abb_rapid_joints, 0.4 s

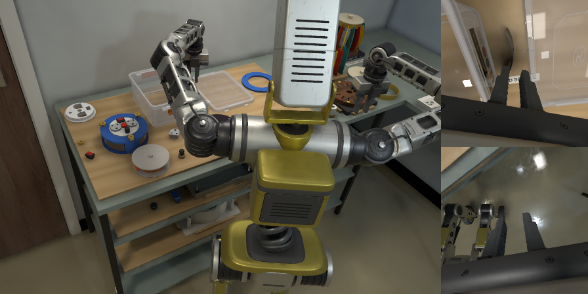R joints 131 69 -116 115 -72 96 30, 370 -310 986, 0 -1 -100, 24 -97 0, 26. L joints 107 27 -123 49 117 -83 25, 594 286 916, -1 1 -100, 17 -99 -1, 17. Torso joints 332. Base. Camera -685 201 1705, 75 -3 -66, 2 -100 7
T_ROB_R: MoveAbsJ [130.8,68.7,-115.9,115.0,-72.3,95.7,30.2], vmax, fine, tool0;
T_ROB_R: g_MoveTo 25.9;
T_ROB_L: MoveAbsJ [106.7,27.2,-122.5,48.6,117.4,-82.7,25.1], vmax, fine, tool0;
T_ROB_L: g_MoveTo 16.9;
Set_torso [332.4];
Set_base [0.0,0.0,0.0];

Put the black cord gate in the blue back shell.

T_ROB_L: MoveAbsJ [105.5,26.1,-122.3,44.0,117.6,-83.3,29.8], vmax, fine, tool0;
Set_base [0.0,0.1,0.0];
